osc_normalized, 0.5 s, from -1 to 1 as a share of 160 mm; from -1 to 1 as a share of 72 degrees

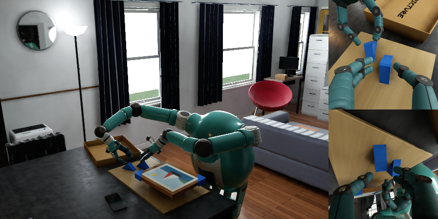R 438 -369 980, -35 58 -74, -92 -35 15, 45, tips 0 -31 146, 12 30 147, -12 30 147. L 364 -301 978, 30 -61 -73, -95 -25 -18, 45, tips 0 31 146, 12 -30 147, -12 -31 147. Base. Camera 1546 937 1772, -72 -64 -27, -67 75 -2

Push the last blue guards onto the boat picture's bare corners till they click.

[0.008, -0.005, -0.192, 0.000, 0.000, 0.007, 0.49, 0.000, 0.043, 0.000, 0.000, -0.042, 0.000, 0.000, -0.048, 0.000, -0.007, 0.002, -0.184, 0.000, 0.000, 0.000, 0.50, 0.000, -0.048, -0.001, 0.000, 0.042, 0.000, 0.000, 0.049, 0.000, 0.000, 0.000, 0.000]
